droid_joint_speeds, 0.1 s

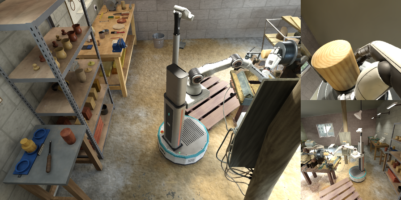R joints 26 65 65 -3 -100 60, 918 -211 311, 97 24 -5, 4 5 100, 85, tips 21 13 176, 34 119 178, 9 119 178, -15 60 80, -31 59 72. Torso joints 574. Base. Camera -950 -908 1387, 34 60 -72, 84 -54 -5

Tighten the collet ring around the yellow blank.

[-0.15, 0.35, -0.28, 0.84, -0.46, 0.42, 0.48, 0.000, 0.000, 0.000, 0.000, 0.000, 0.000, 0.000, 0.000, 0.000, 0.000, 0.000, 0.000, 0.000, 0.000, 0.000, 0.000, 0.000, 0.000, 0.00]
